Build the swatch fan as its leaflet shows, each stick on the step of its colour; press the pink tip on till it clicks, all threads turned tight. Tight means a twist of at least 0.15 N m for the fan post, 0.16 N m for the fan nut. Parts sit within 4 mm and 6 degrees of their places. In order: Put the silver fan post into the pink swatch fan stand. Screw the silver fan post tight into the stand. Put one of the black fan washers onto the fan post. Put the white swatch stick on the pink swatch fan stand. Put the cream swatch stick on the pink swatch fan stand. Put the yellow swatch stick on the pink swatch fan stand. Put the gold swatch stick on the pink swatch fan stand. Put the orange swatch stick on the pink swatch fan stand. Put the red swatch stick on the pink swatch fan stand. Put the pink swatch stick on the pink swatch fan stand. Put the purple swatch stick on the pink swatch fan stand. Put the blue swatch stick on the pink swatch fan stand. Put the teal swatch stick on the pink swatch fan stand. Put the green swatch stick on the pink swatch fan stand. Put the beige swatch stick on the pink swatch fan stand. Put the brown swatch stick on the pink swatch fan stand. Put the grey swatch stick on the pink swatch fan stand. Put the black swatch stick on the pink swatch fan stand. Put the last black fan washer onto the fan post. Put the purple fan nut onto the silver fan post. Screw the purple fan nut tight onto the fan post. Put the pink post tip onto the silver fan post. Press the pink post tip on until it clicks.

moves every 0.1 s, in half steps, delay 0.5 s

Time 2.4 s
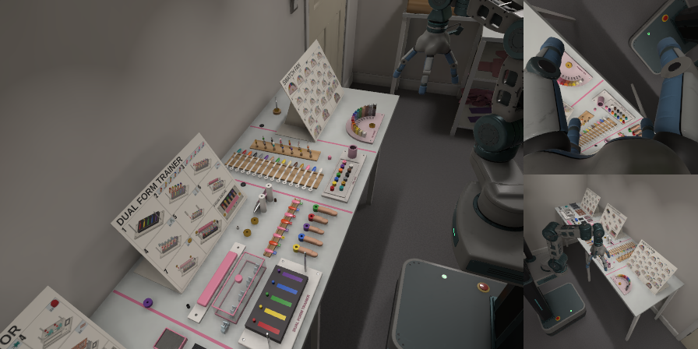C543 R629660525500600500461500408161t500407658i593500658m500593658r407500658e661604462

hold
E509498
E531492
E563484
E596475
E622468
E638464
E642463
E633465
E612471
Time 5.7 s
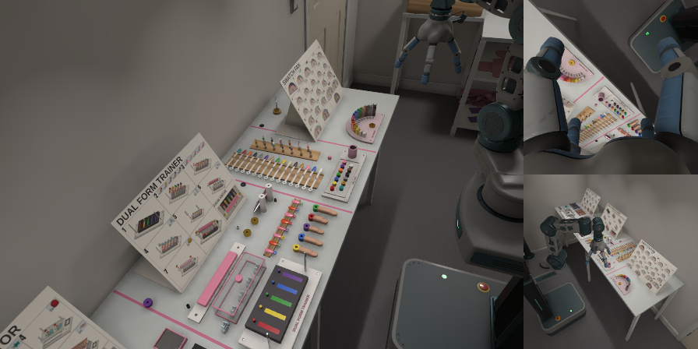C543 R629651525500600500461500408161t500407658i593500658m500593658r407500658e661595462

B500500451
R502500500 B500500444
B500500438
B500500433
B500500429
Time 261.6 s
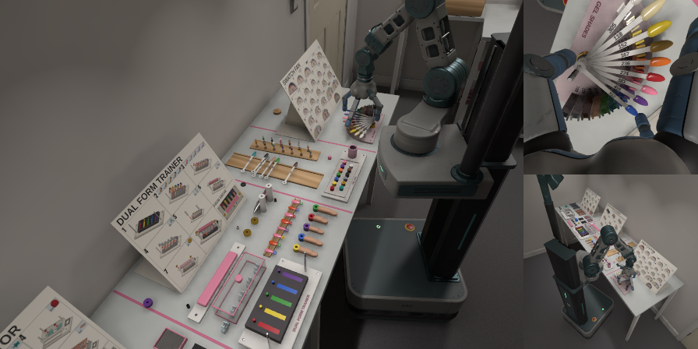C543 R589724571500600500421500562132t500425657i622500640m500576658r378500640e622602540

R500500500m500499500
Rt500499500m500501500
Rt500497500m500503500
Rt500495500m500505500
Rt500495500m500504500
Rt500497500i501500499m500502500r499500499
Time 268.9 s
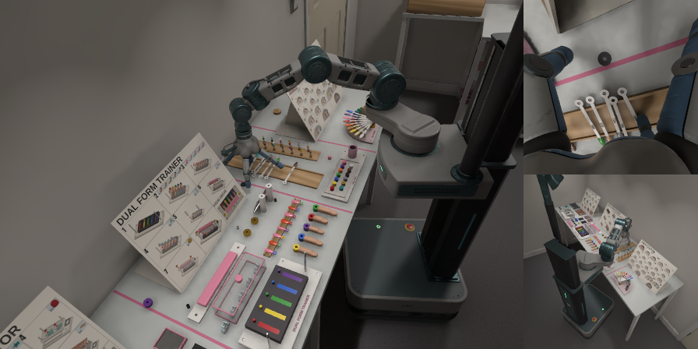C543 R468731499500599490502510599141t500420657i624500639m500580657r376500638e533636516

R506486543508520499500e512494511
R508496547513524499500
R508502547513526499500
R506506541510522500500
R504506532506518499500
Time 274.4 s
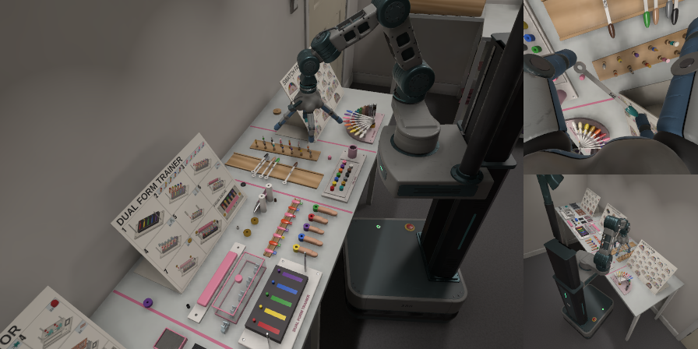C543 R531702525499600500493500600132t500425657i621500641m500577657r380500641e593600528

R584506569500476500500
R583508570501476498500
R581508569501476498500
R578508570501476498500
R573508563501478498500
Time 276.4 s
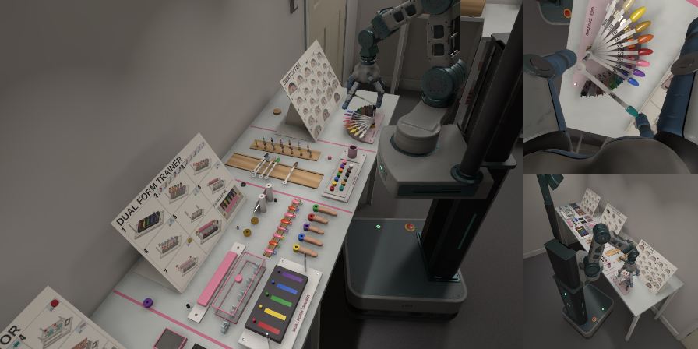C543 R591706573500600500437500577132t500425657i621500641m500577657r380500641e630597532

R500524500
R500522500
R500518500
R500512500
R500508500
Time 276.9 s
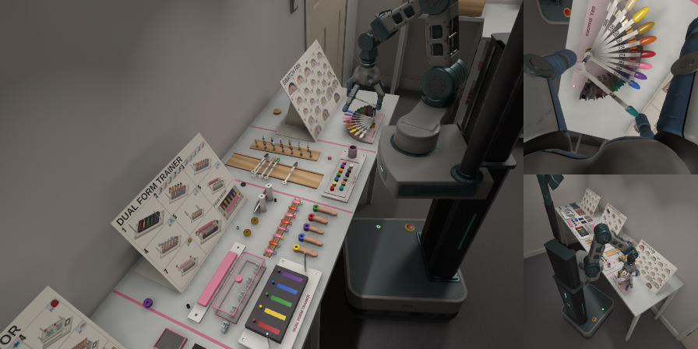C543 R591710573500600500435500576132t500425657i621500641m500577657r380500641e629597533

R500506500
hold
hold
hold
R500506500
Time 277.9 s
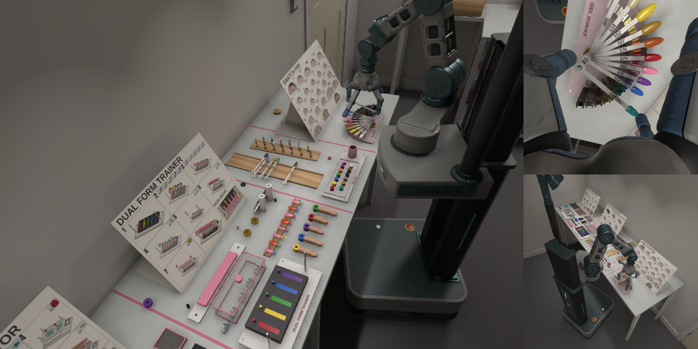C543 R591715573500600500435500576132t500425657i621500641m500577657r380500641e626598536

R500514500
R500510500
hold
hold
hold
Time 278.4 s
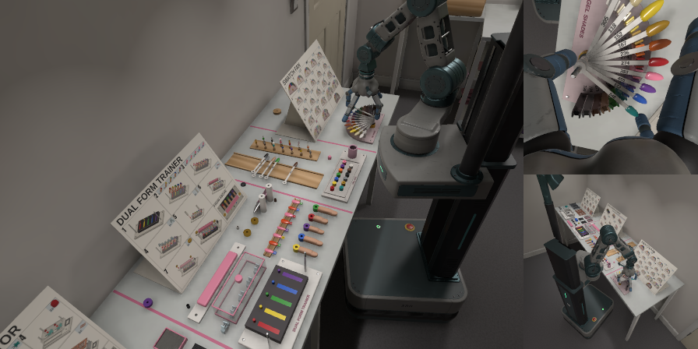C543 R591722573500600500435500576132t500425657i621500641m500577657r380500641e623600540

hold
Rm500499500
Rt500499500m500501500
Rt500497500m500503500
Rt500495500m500505500
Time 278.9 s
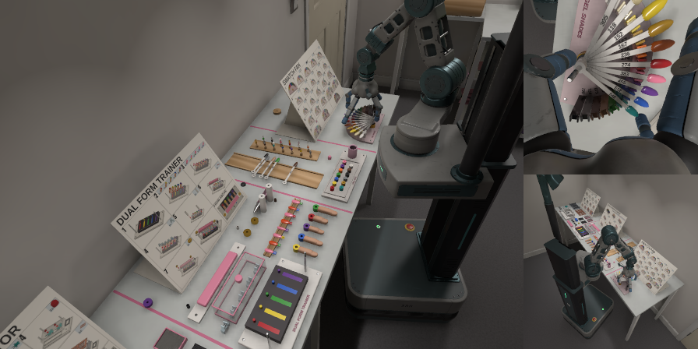C543 R591724573500600500435500576132t500425657i621500641m500577657r380500641e622601541

Rt500494500m500504500
Rt500497500i502500498m500501500r498500498
Rr497500498
Ri503500498
Rr498500498
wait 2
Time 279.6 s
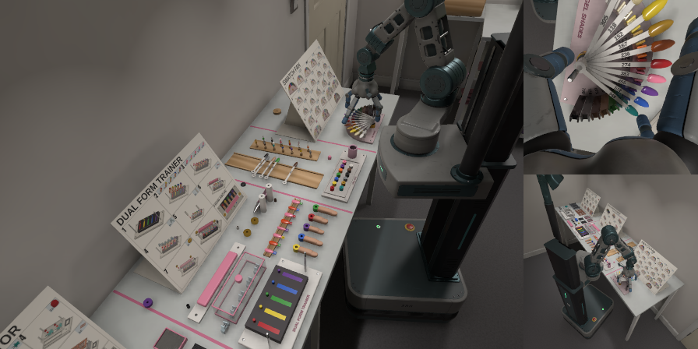C543 R591724573500600500435500576142t500420657i621500641m500581657r380500641e622601541

R500488500
R501474498
R500454500
R498440499
R490444493498504499500
R480456483498508499500
R460472467500514500500
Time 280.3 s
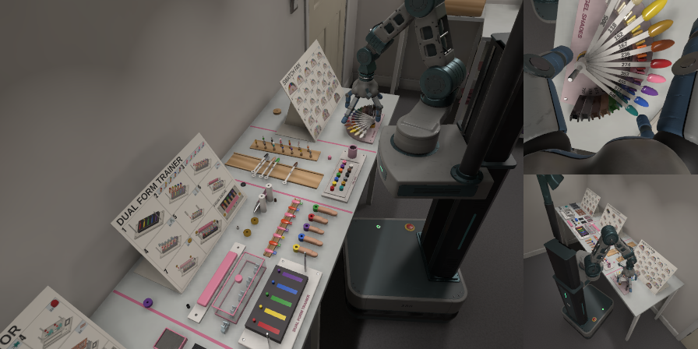C543 R591723573500600500435500576141t500420657i624500638m500580657r376500638e622601540

R442482450500522500500
R427490437500528500500
R419492431499530502500
R417494430497530500500
R417494430497530500500e457508499
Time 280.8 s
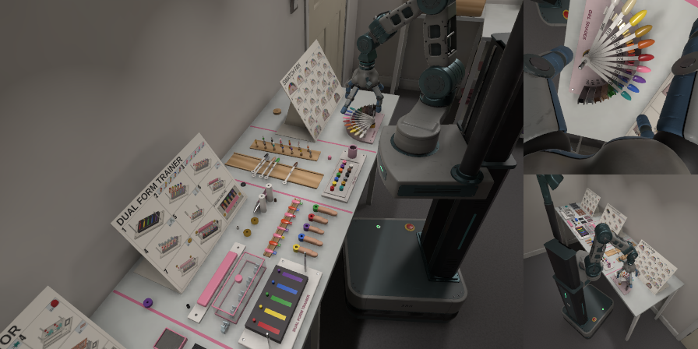C543 R589710571500600500437500578141t500420657i624500638m500580657r376500638e628597533

R415496430500532500500e452510496
R416496431500532500500
R412498434499530502500
R413500436499530502500
R413500436499528502500
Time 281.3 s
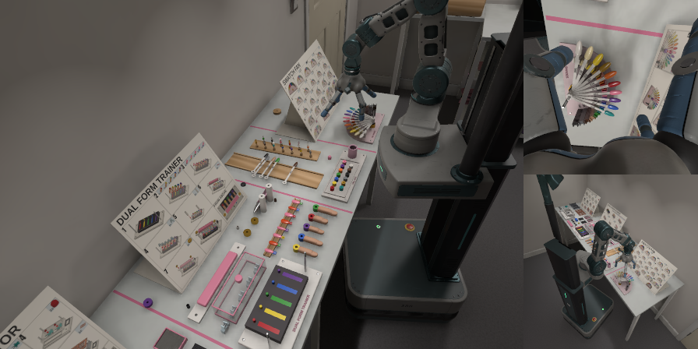C543 R568706553500600500461500592141t500420657i624500638m500580657r376500638e619596531

R412502438499528502500
R410506440499528502500
R409508441499528502500
R407512445500526500500
R407516447502526501500
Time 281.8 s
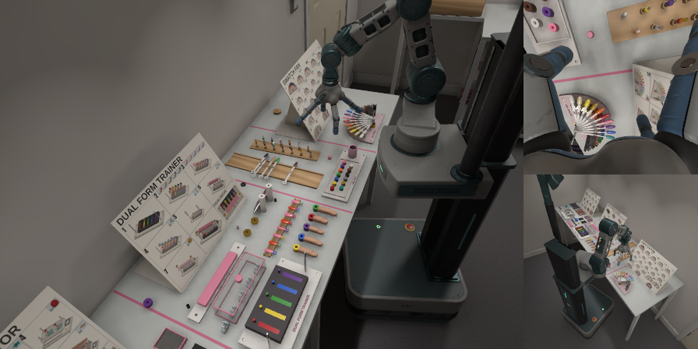C543 R548705537501600500486500599141t500420657i624500638m500580657r376500638e606598530

R405522451500526503500e416538477
R407526455500526503500e418542477
R409534463499526502500e419546480
R414542469499524502500
R429550479500520503500
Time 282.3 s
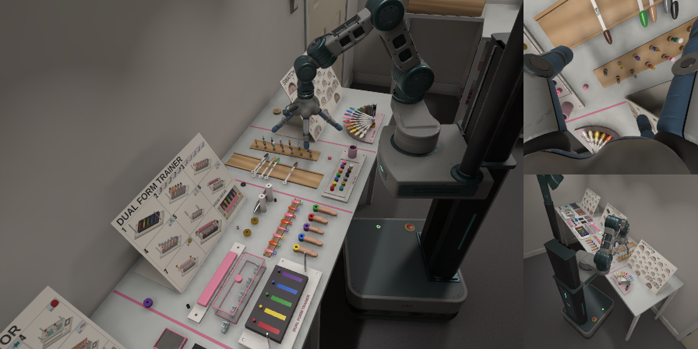C543 R524707520501600500512500599141t500420657i624500638m500580657r376500638e584604526

R445554488500516503500
R465550495500510503500
R481544499499504502500
R492532501499502502500
R498520503
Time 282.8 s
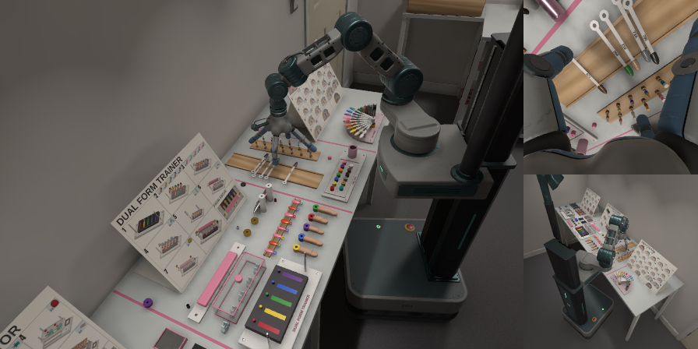C543 R497717508501600500537500593141t500420657i624500638m500580657r376500638e557617519

R500510500
hold
hold
hold
R502506501
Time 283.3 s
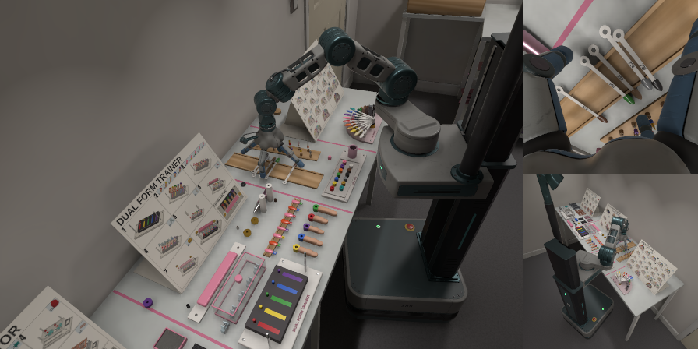C543 R490728506501600500544500590141t500420657i624500638m500580657r376500638e550624518

R502514501500498500500
R500522500
R500524500500498500500
R501520498
R501512498
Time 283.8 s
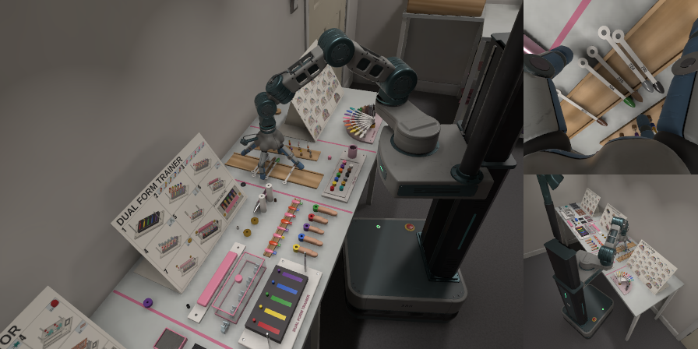C543 R491729507500600500544500590141t500420657i624500638m500580657r376500638e550624518

R500506500
hold
hold
hold
Rt500506500m500494500
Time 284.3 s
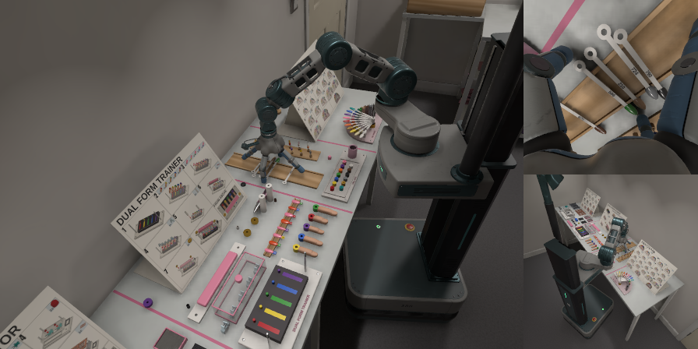C543 R491734506500600500543500590141t500420657i624500638m500580657r376500638e548626517

hold
Rt500506500
Rt500502500
Ri499500501r501500501
hold
Rr502500501
Ri499500501r501500501
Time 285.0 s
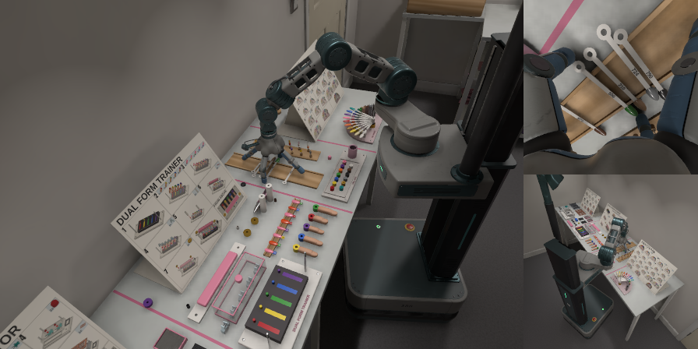C543 R491735507500600500543500590134t500424657i624500638m500576657r376500638e548627517

R500494500r502500501
R500482500
R503464500500498500500r502500502
R508442499500496500500e527474504
R524426500500492500500e549460507
R547422506500484500500e564450510
R569430517500480500500r499500499
R583444529501480498500
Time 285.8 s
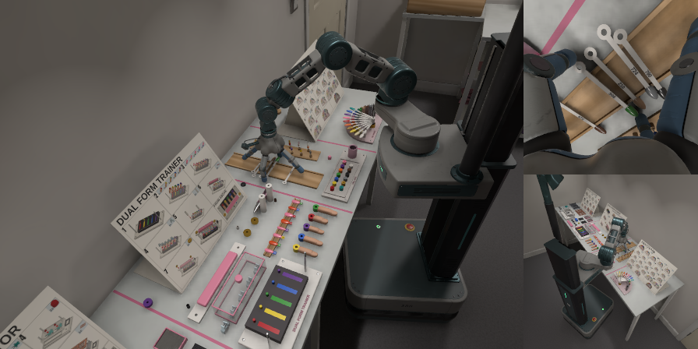C543 R491733507500600500543500590132t500425657i622500640m500576657r379500640e548626517

R589460540501480498500
R592472547501480498500
R593480553500480497500
R592484557500480497500
R591488559498480499500
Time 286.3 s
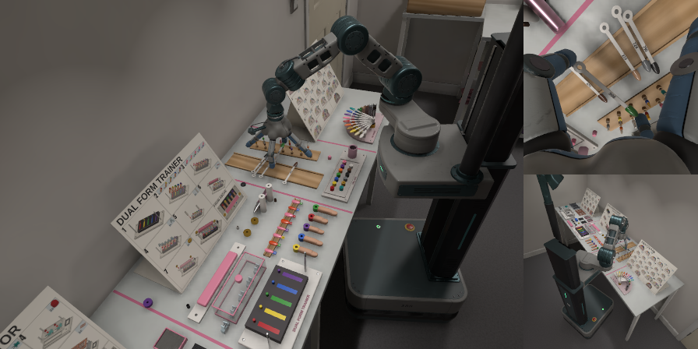C543 R502714509499600500531500595132t500425657i622500640m500576657r379500641e567612521

R590492560501480498500
R588494562501480498500
R586496562500480497500
R586498565500478497500
R586498565501478498500
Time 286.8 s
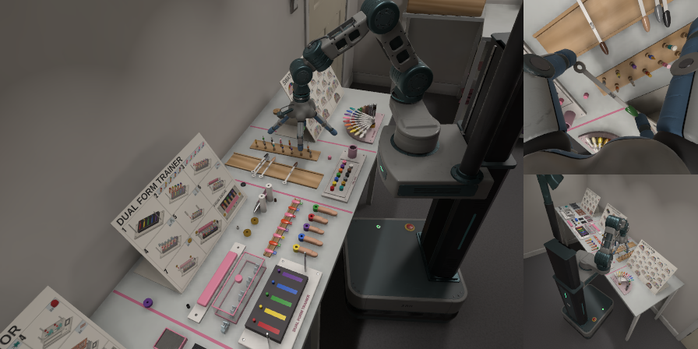C543 R524707521499600500514500599132t500425657i622500640m500576657r379500641e585603526

R584500564501478498500
R583500566500478500500
R583500566500478500500
R585500567501478498500
R583502566501478498500
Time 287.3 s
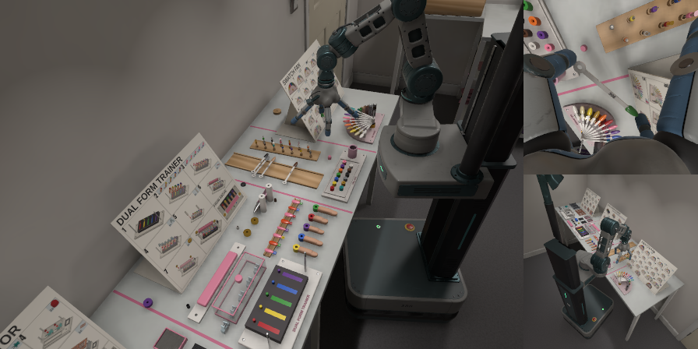C543 R550706540500600500492500600132t500425657i622500640m500576657r379500641e609597531

R579502565501480498500
R574500559501480498500e534506500
R565500553501482498500
R555502543501486498500m500498501
R542502534501490498500
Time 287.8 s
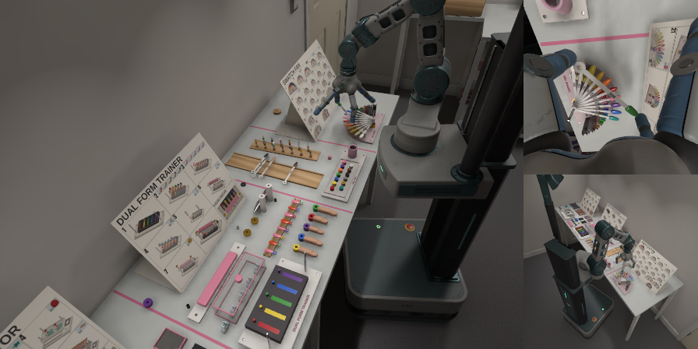C543 R573706558499600500472500596132t500425657i622500640m500576657r379500641e624596531

R530500523500492500500
R520500517
R510500510501498498500
hold
hold
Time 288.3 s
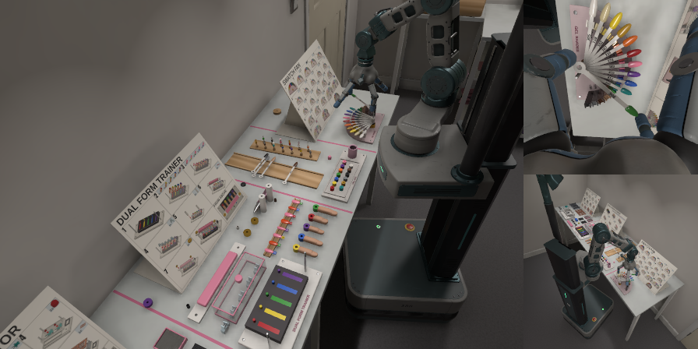C543 R589706571500600500457500590132t500425657i622500640m500576657r379500641e630597532

hold
hold
R500506500500498500500
R500514500
R501522498500496500500
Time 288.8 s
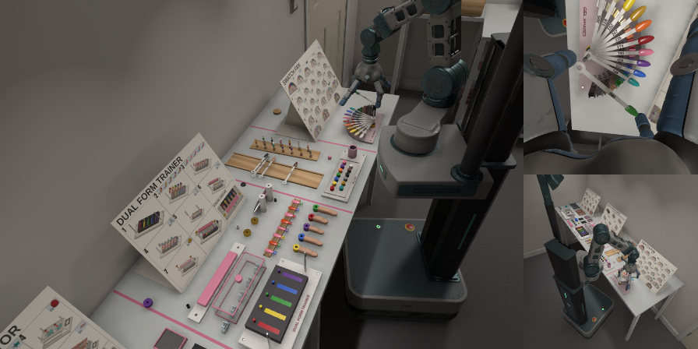C543 R594706575500600500453500589132t500425657i622500640m500576658r379500641e631597532

R498526499
R500524500
R500522500
R500516500
R500512500
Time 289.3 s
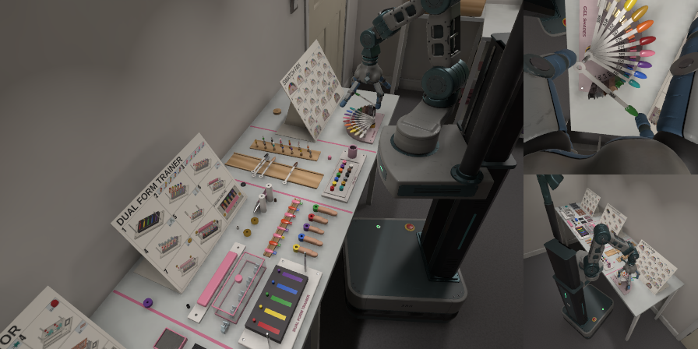C543 R594708575500600500453500588132t500425657i622500640m500576658r379500641e631597533

R500510500
hold
R500502500
hold
hold
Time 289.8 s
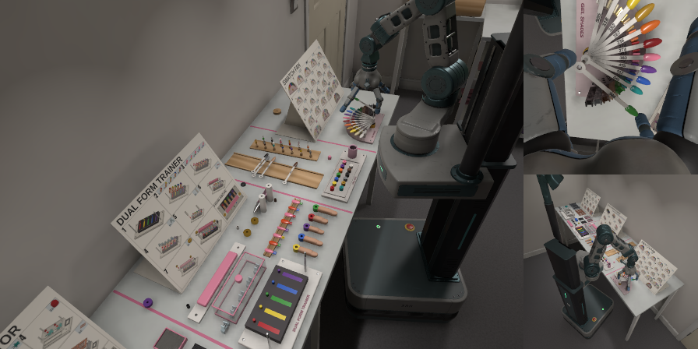C543 R594714575500600500452500587132t500425657i622500640m500576658r379500641e627598536

R500506500
R501514498
R501524498
R500528500
R500524500
R500518500
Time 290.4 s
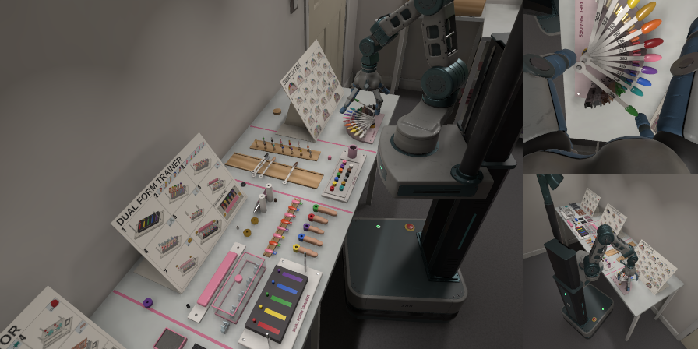C543 R594715575500600500452500587132t500425657i622500640m500576658r379500641e627599537

R500514500
R498508499
R500504500
hold
R500500500
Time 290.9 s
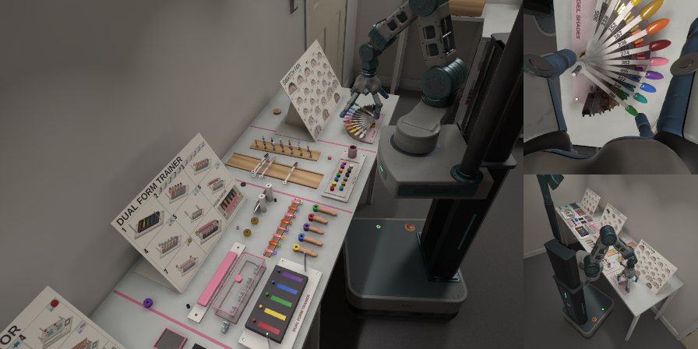C543 R594721575500600500452500587132t500425657i622500640m500576658r379500641e624600540

hold
hold
Rm500499500
Rt500499500m500501500
Rt500496500m500504500
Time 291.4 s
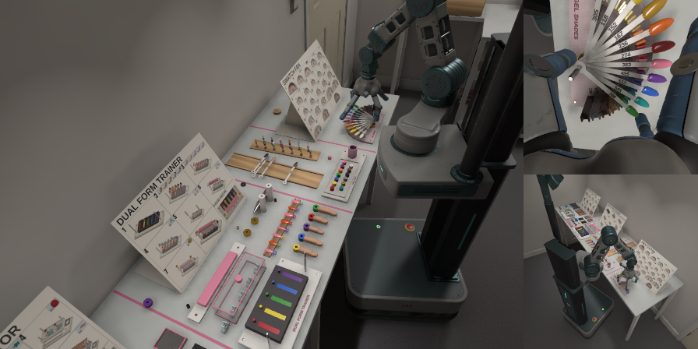C543 R594723575500600500452500587132t500425657i622500640m500576658r379500641e623601541

Rt500495500m500505500
Rt500495500m500503500
Ri501500499m500501500r498500499
Rt500499500r498500498
Ri502500498
